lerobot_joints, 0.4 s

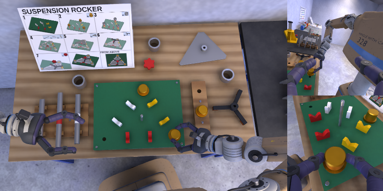R joints 25 76 -91 130 13 -19 132, 276 -226 86, 52 56 -64, 73 -68 0, 33, tips 0 -25 145, 0 24 146. L joints 96 38 -123 84 38 72 -150, 347 83 395, -49 -87 -7, -83 45 33, 72, tips 0 45 146, 0 -44 147. Torso joints 634. Base. Camera 175 -52 1159, 26 -10 -96, -36 -93 0
{"right_j1.pos": 24.8, "right_j2.pos": 75.6, "right_j3.pos": -90.5, "right_j4.pos": 129.5, "right_j5.pos": 13.4, "right_j6.pos": -18.6, "right_j7.pos": 132.4, "right_grip.pos": 26, "right_thumb_x.pos": 0.0, "right_thumb_y.pos": -25.2, "right_thumb_z.pos": 145.3, "right_index_x.pos": 0.0, "right_index_y.pos": 24.5, "right_index_z.pos": 146.3, "left_j1.pos": 95.6, "left_j2.pos": 37.7, "left_j3.pos": -123.3, "left_j4.pos": 84.5, "left_j5.pos": 38.1, "left_j6.pos": 72.1, "left_j7.pos": -150.5, "left_grip.pos": 57, "left_thumb_x.pos": 0.0, "left_thumb_y.pos": 45.0, "left_thumb_z.pos": 146.2, "left_index_x.pos": 0.0, "left_index_y.pos": -43.9, "left_index_z.pos": 146.7, "t1.pos": 634.0, "forward.pos": 0.0, "left.pos": 0.0, "turn_left.pos": 0.0}

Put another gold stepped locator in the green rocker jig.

{"right_j1.pos": 24.6, "right_j2.pos": 74.7, "right_j3.pos": -90.5, "right_j4.pos": 128.6, "right_j5.pos": 13.5, "right_j6.pos": -18.4, "right_j7.pos": 132.3, "right_grip.pos": 15, "right_thumb_x.pos": 0.0, "right_thumb_y.pos": -7.5, "right_thumb_z.pos": 139.2, "right_index_x.pos": 0.0, "right_index_y.pos": -2.0, "right_index_z.pos": 135.9, "left_j1.pos": 95.6, "left_j2.pos": 37.7, "left_j3.pos": -123.3, "left_j4.pos": 84.4, "left_j5.pos": 38.2, "left_j6.pos": 72.2, "left_j7.pos": -150.5, "left_grip.pos": 58, "left_thumb_x.pos": 0.0, "left_thumb_y.pos": 45.8, "left_thumb_z.pos": 145.5, "left_index_x.pos": 0.0, "left_index_y.pos": -44.3, "left_index_z.pos": 146.8, "t1.pos": 634.1, "forward.pos": 0.0, "left.pos": 0.0, "turn_left.pos": 0.0}
